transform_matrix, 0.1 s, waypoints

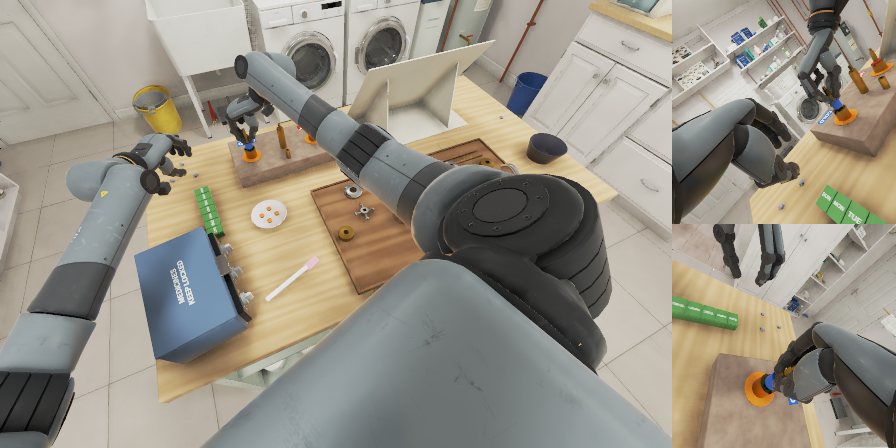R 757 -262 120, 6 4 -100, 72 69 7, 2, tips 17 37 123, 24 57 124, 6 54 124, -14 43 56. L 744 -79 148, 33 -33 -88, -62 63 -47, 32, tips 17 -23 124, 26 -71 125, 6 -71 124, -15 -71 121. Base. Head -40 57. Camera 104 -46 634, 42 -36 -83, -65 -76 0
right matrix: -0.690 0.721 0.064 0.757 0.724 0.689 0.040 -0.262 -0.015 0.074 -0.997 0.120; gripper: 0.002; thumb: 0.017 0.037 0.123; index: 0.024 0.057 0.124; middle: 0.006 0.054 0.124; ring: -0.014 0.043 0.056
left matrix: -0.712 -0.620 0.330 0.744 -0.703 0.631 -0.328 -0.079 -0.005 -0.466 -0.885 0.148; gripper: 0.032; thumb: 0.017 -0.023 0.124; index: 0.026 -0.071 0.125; middle: 0.006 -0.071 0.124; ring: -0.015 -0.071 0.121
base: 0.000 0.000 0.000
head: -0.703 0.987

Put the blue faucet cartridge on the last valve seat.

right matrix: -0.705 0.703 0.096 0.757 0.709 0.703 0.059 -0.262 -0.026 0.110 -0.994 0.116; gripper: 0.000; thumb: 0.019 0.053 0.117; index: 0.023 0.045 0.120; middle: 0.006 0.049 0.121; ring: -0.013 0.041 0.058
left matrix: -0.711 -0.617 0.337 0.744 -0.703 0.629 -0.333 -0.079 -0.007 -0.474 -0.881 0.148; thumb: 0.017 -0.022 0.124; middle: 0.006 -0.071 0.125
head: -0.698 0.981
